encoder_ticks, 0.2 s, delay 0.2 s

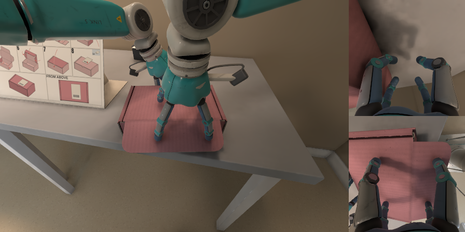R joints 79 26 -88 104 -116 77 145, 398 -31 888, 22 0 -98, -67 72 -15, 126, tips 0 -73 123, 72 0 123, 0 73 123, -73 0 123. L joints 67 9 -60 43 -103 55 80, 592 -20 854, 18 -45 -87, 75 64 -18, 56, tips 0 35 123, 34 0 123, 0 -35 123, -35 0 123. Torso joints 497. Base. Head -2 42. Camera 161 -3 1098, 75 -3 -66, -4 -100 0
2942,2338,1048,3231,729,2928,3696,126,0,-73,123,72,0,123,0,73,123,-73,0,123,2805,2156,1368,2533,879,2675,2953,56,0,35,123,34,0,123,0,-35,123,-35,0,123,497,0,0,2048,2022,2521

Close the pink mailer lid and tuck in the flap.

2945,2333,1045,3319,701,2974,3787,126,0,-72,124,70,0,124,0,73,124,-73,0,123,2806,2156,1367,2533,879,2675,2954,56,0,35,123,35,0,124,0,-35,123,-35,0,123,497,0,0,2048,2022,2521
